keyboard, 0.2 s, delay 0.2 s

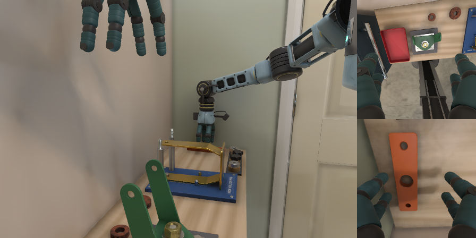R 113 307 1028, 0 100 0, -29 0 -96, 84, tips 18 -50 131, 19 50 131, -19 50 131, -19 -50 131. L -69 -29 380, 0 100 0, 36 0 93, 112, tips 19 66 131, 19 -66 131, -19 -66 131, -19 66 131. Base. Camera 349, 0 20 98, 100 -1 0

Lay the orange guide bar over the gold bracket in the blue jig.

R> f7 w1
